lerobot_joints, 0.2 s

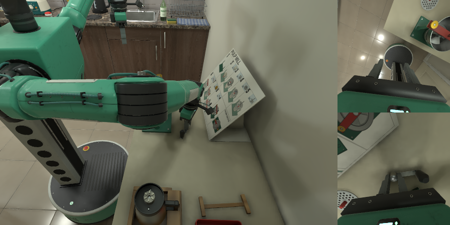R joints 104 25 -125 91 -76 61 92, 626 -134 19, 0 0 -100, -56 -83 0, 21. L joints 149 51 -116 133 -49 84 78, 349 203 312, -1 -1 -100, 11 -99 1, 60. Torso joints 583. Base. Camera 450 -674 624, 11 72 -68, 99 -13 2
{"right_j1.pos": 104.2, "right_j2.pos": 24.6, "right_j3.pos": -125.4, "right_j4.pos": 90.5, "right_j5.pos": -76.0, "right_j6.pos": 61.2, "right_j7.pos": 92.2, "right_grip.pos": 19, "left_j1.pos": 149.0, "left_j2.pos": 50.9, "left_j3.pos": -116.3, "left_j4.pos": 133.4, "left_j5.pos": -49.2, "left_j6.pos": 83.7, "left_j7.pos": 77.9, "left_grip.pos": 55, "t1.pos": 583.2, "forward.pos": 0.0, "left.pos": 0.0, "turn_left.pos": 0.0}

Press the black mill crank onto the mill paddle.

{"right_j1.pos": 104.6, "right_j2.pos": 24.9, "right_j3.pos": -125.1, "right_j4.pos": 90.7, "right_j5.pos": -75.8, "right_j6.pos": 61.5, "right_j7.pos": 92.1, "right_grip.pos": 0, "left_j1.pos": 149.1, "left_j2.pos": 50.9, "left_j3.pos": -116.3, "left_j4.pos": 133.4, "left_j5.pos": -49.2, "left_j6.pos": 83.7, "left_j7.pos": 77.9, "left_grip.pos": 55, "t1.pos": 583.2, "forward.pos": 0.0, "left.pos": 0.0, "turn_left.pos": 0.0}
